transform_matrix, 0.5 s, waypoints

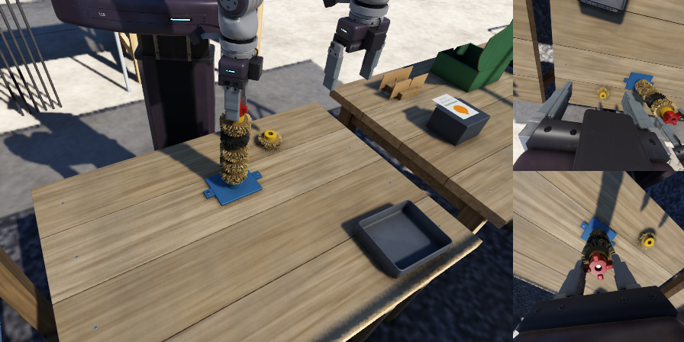R 309 199 1007, 0 0 -100, -96 27 0, 49. L 263 437 1062, 0 1 -100, 48 -88 -1, 94. Base. Camera 900 192 1414, -70 7 -71, 3 100 7
right matrix: -0.267 -0.964 0.000 0.309 -0.964 0.267 0.000 0.199 0.000 0.000 -1.000 1.007; gripper: 0.049
left matrix: 0.877 0.480 0.003 0.263 0.480 -0.877 0.008 0.437 0.007 -0.006 -1.000 1.062; gripper: 0.094
base: 0.000 0.000 0.000

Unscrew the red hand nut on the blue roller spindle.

right matrix: 0.695 -0.719 0.000 0.308 -0.719 -0.695 -0.001 0.197 0.001 0.001 -1.000 1.007; gripper: 0.040
left matrix: 0.877 0.480 0.004 0.263 0.480 -0.877 0.008 0.437 0.007 -0.006 -1.000 1.063
